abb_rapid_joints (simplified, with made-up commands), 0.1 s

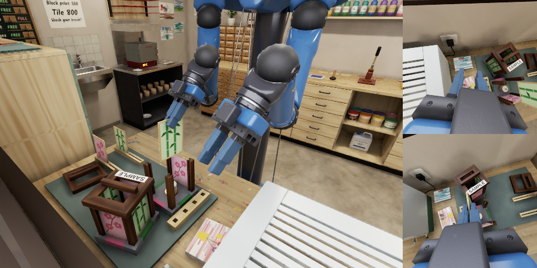R joints -35 28 109 -28 -100 28, 598 26 320, 69 -8 -72, -12 -99 0, 6. L joints 9 36 99 19 -99 -21, 702 244 339, 60 -23 -76, -36 -93 1, 28. Torso joints 716. Base. Camera 979 434 590, -69 -53 -49, -61 79 0
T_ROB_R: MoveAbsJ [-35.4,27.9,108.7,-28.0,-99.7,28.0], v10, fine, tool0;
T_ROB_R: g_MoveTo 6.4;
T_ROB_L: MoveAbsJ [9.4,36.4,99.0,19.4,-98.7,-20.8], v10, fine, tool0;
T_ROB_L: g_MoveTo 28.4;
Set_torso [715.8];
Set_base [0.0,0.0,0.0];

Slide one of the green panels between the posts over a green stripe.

T_ROB_R: MoveAbsJ [-36.8,27.2,108.4,-24.7,-97.3,25.1], v200, fine, tool0;
T_ROB_R: g_MoveTo 0.3;
T_ROB_L: MoveAbsJ [9.3,36.4,99.0,19.4,-98.7,-20.7], v10, fine, tool0;
